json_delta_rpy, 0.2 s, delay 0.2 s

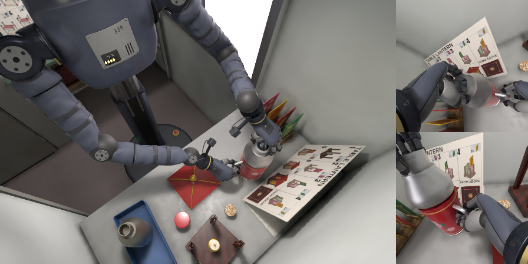R 510 203 114, 0 77 -64, 100 0 0, 0, tips 15 37 125, 23 50 125, 6 50 125, -10 40 66, -22 39 60. L 538 275 264, -1 2 -100, -94 -33 0, 50, tips 14 -15 124, 21 -81 126, 4 -80 126, -13 -74 122, -27 -76 109. Base. Camera 690 -98 1064, -38 24 -89, 58 82 -2

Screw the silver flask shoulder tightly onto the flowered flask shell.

{"right": {"thumb": {"thumb_x": 2.0, "thumb_y": 15.2, "thumb_z": -6.7}, "index": {"index_x": -1.9, "index_y": -7.6, "index_z": -2.9}, "middle": {"middle_x": -1.0, "middle_y": -7.8, "middle_z": -3.9}, "ring": {"ring_x": 0.0, "ring_y": 0.0, "ring_z": -1.5}, "little": {"little_x": 0.8, "little_y": -0.1, "little_z": -2.0}}, "left": {"grip": 0.36}}
